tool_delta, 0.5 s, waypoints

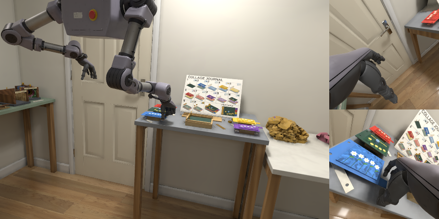R 29 375 1277, 0 100 1, 37 -1 93, 21, tips 16 21 109, 23 72 110, 5 43 74, -11 40 66, -27 38 60. L -513 184 1510, 0 100 0, -42 0 -91, 96, tips 15 12 123, 26 -105 124, 5 -106 125, -16 -106 122, -40 -102 103. Base. Camera 400, 2 24 97, 100 -7 0

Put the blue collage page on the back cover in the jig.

R500500502500500500494t500504500i500495500m500500499r500500500l500500499 L500500500 B500500500
